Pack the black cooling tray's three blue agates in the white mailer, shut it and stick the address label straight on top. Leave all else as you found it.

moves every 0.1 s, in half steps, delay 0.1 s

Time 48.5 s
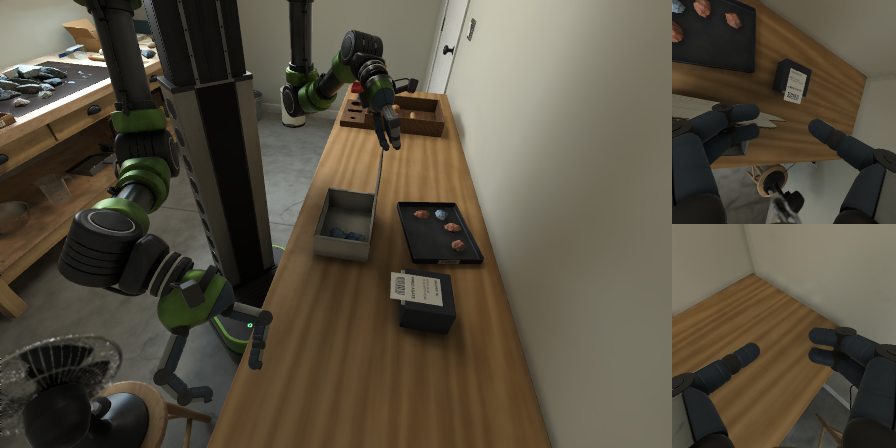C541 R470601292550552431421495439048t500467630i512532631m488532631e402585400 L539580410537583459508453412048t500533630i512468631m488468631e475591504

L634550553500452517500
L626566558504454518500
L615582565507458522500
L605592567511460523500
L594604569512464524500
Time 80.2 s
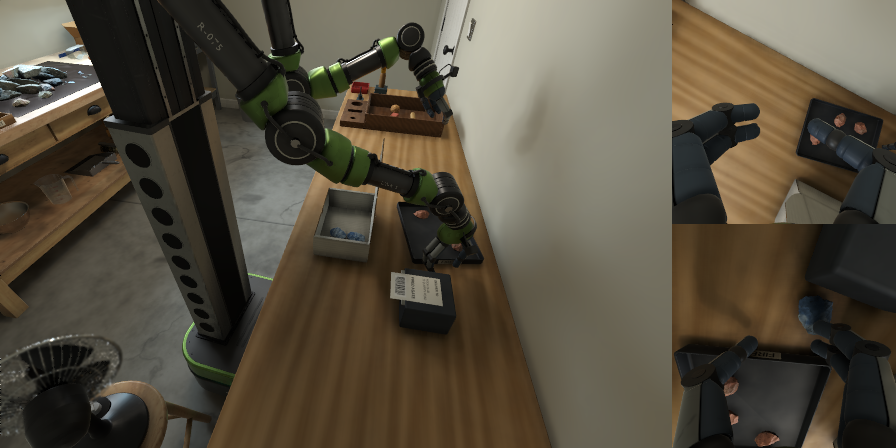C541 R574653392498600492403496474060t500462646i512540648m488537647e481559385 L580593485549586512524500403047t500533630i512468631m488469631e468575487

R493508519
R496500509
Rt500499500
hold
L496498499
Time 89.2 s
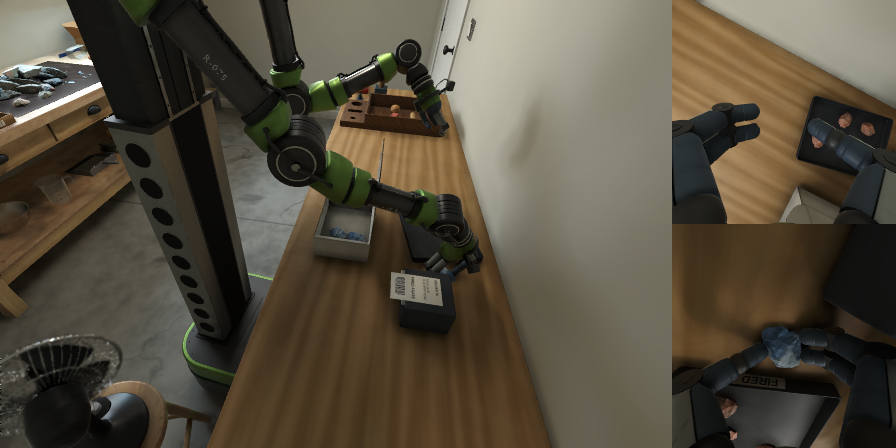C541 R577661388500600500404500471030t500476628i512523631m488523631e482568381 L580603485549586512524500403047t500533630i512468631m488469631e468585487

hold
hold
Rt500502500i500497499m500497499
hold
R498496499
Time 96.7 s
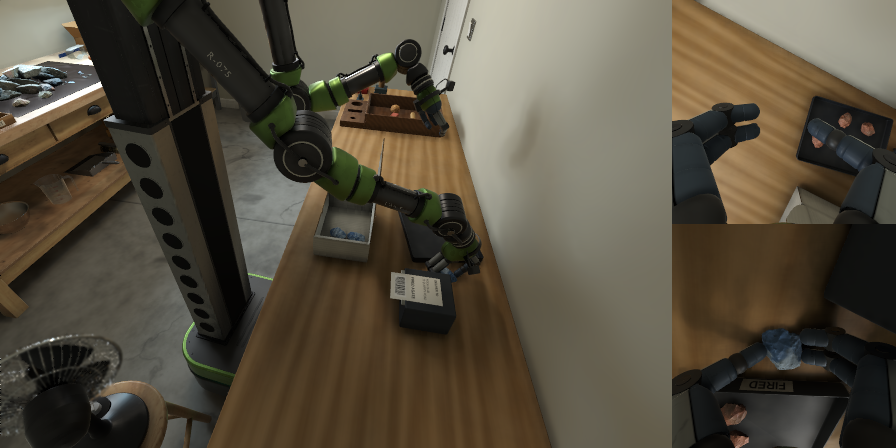C541 R578661387498600500402498479032t500474629i512523630m488524630e484566381 L580603485549586512524500403047t500533630i512468631m488469631e468585487

R498496499
hold
hold
R498496499
hold
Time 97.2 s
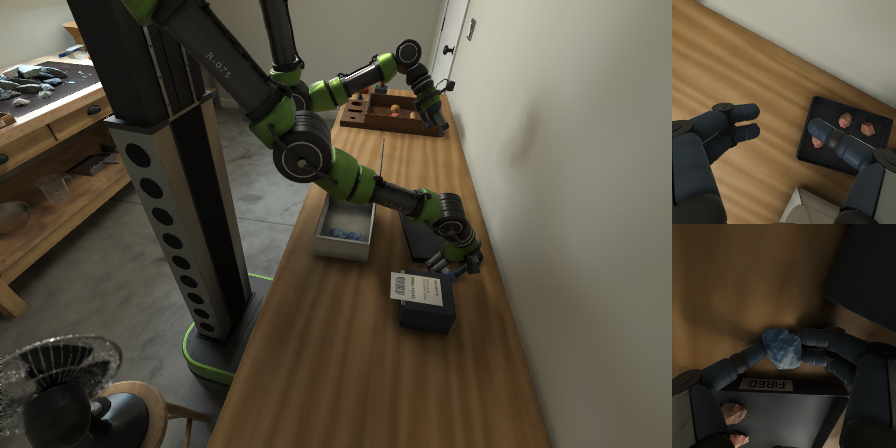C541 R578661387498600500402498479032t500475629i512523630m488524630e484566381 L580603485549586512524500403047t500533630i512468631m488469631e468585487

hold
hold
R498496499t500502500i500498500
hold
hold
Rt500502500i500497500m500497499
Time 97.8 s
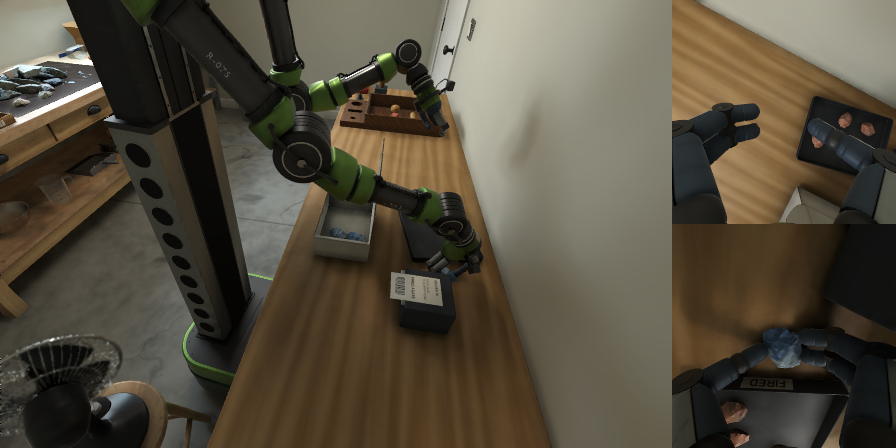C541 R578661387498600500402498479029t500476629i512522630m488523630e484567381 L580603485549586512524500403047t500533630i512468631m488469631e468585487

hold
R496496499
Rt500503499m500497499
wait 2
R498496499i500498499m500497499
hold
Rt500503499i500497499
hold
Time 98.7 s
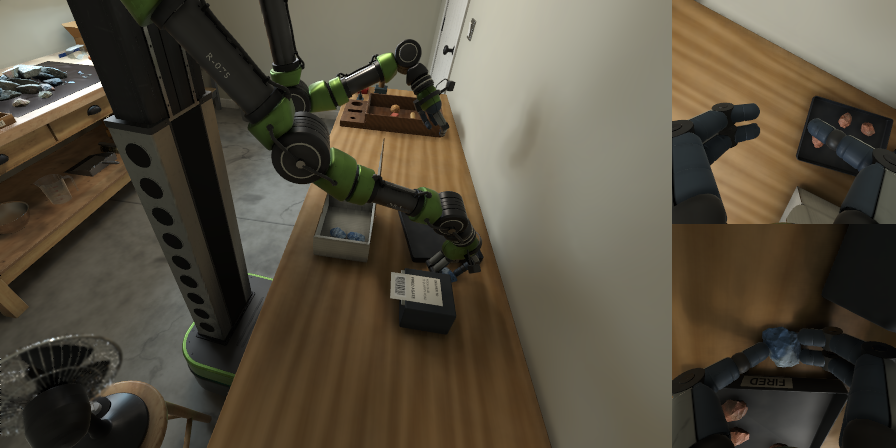C541 R578660387498600500402498479028t500477629i512521631m488522630e483567381 L580603485549586512524500403047t500533630i512468631m488469631e468585487

Rt500504499i500496499m500496499
R497496501
Rt500506498i500496498m500495498
R496494499
R496494499t500507497i500494498m500494498
R496492499
R498492499t500508496i500493497m500493497
R498490499
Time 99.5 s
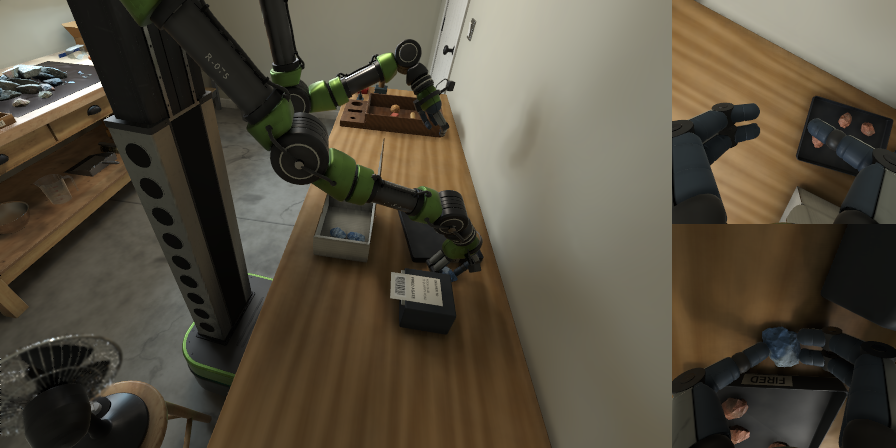C541 R578659387498600500402498479027t500477629i512521631m488522630e483568381 L580603485549586512524500403047t500533630i512468631m488469631e468585487

Rt500510496m500492497
hold
Rt500511495i500492496
hold
hold
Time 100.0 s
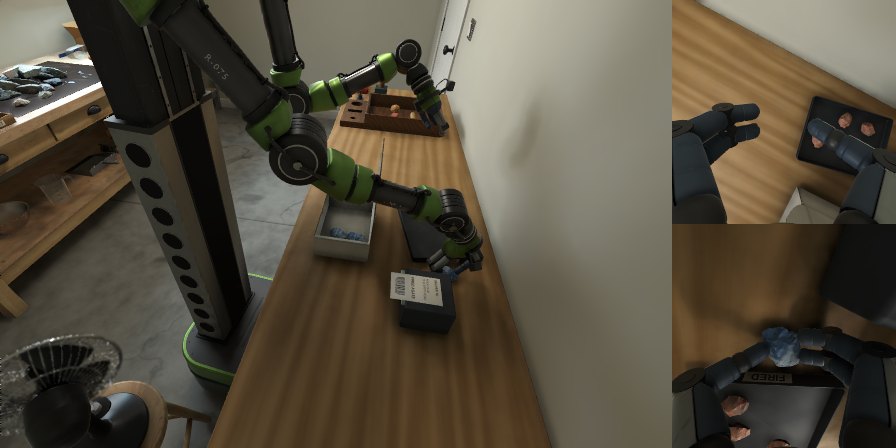C541 R578659387498600500402498479027t500477629i512521631m488522631e482568381 L580603485549586512524500403047t500533630i512468631m488469631e468585487

R498476499501500498500i500491496m500491496
R496456499500498496500
R494440498500496494500
R491438496499494491500
R486434492499492491500
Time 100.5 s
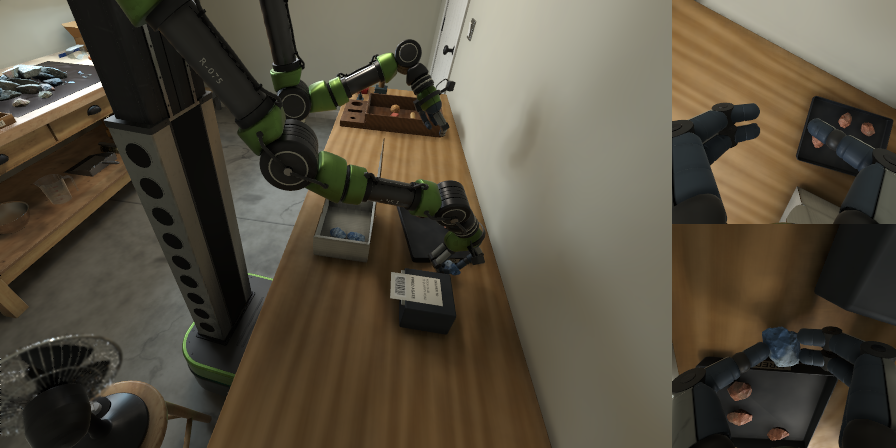C541 R578652387501600499403501478027t500477629i512521631m488522630e478571381 L580603485549586512524500403047t500533630i512468631m488469631e468585487

R478432485499490491500
R465430478498488493500
R451432471498486493500
R437442463498484495500
R423454454498484495500
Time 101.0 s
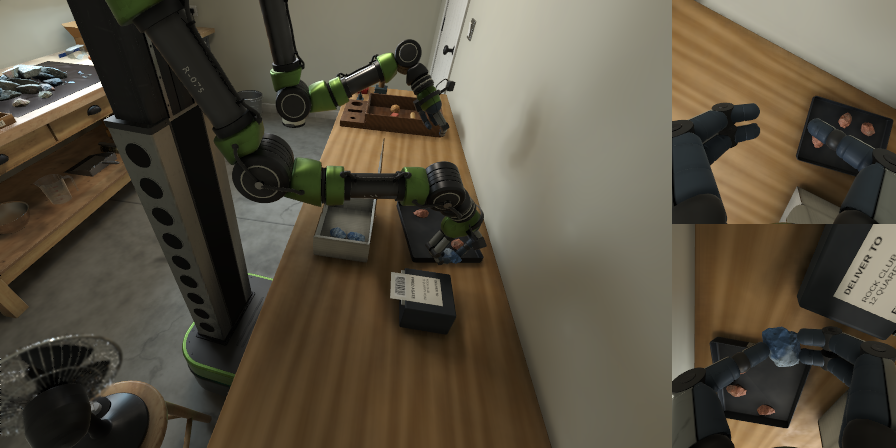C541 R571636382508600499405507468027t500477629i512521631m488522630e463579379 L580603485549586512524500403047t500533630i512468631m488469631e468585487

R409468447499484497500
R400480443499482497500
R393488445498482499500
R389492450496482499500
R385494454496482499500
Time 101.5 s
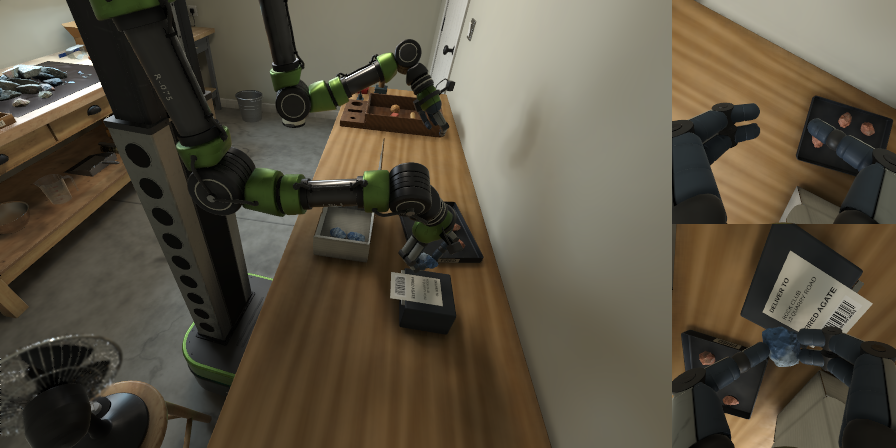C541 R552631372510599499410509457027t500477629i512521631m488522630e447584377 L580603485549586512524500403047t500533630i512468631m488469631e468585487

R382496462497482497500
R381498470497480497500
R380498478497478497500
R383500492496476499500
R386502506494472498500
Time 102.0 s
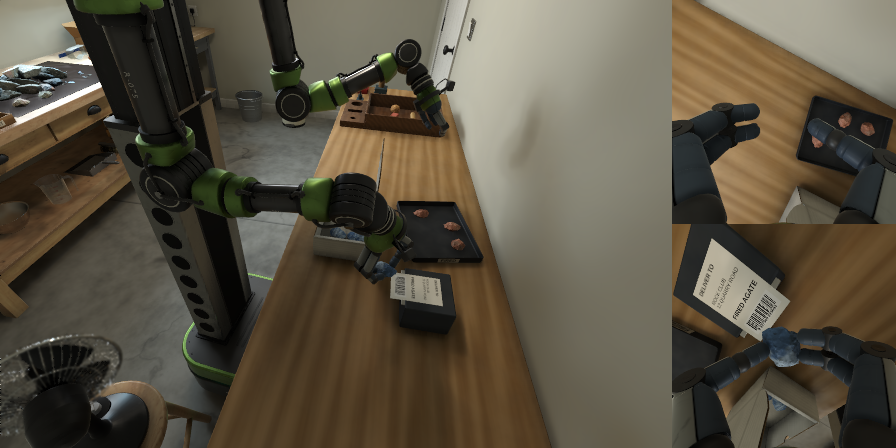C541 R524631364514599498419510442027t500477629i512521631m488522630e420585382 L580603485549586512524500403047t500533630i512468631m488469631e468585487

R393504528493464497500
R399506547491458495500
R409506566489454494500
R419508579489450494500
R437508587489446494500
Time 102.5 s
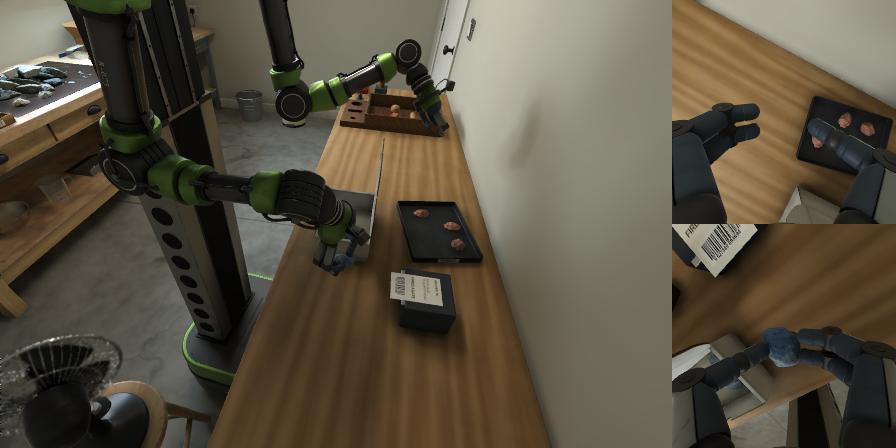C541 R503632375519598496441508420027t500477629i512521631m488522630e400581388 L580603485549586512524500403047t500533630i512468631m488469631e468585487

R454506594488442493500
R476506598485440494500
R492504602483440494500
R505506605483438494500
R511506607483438494500
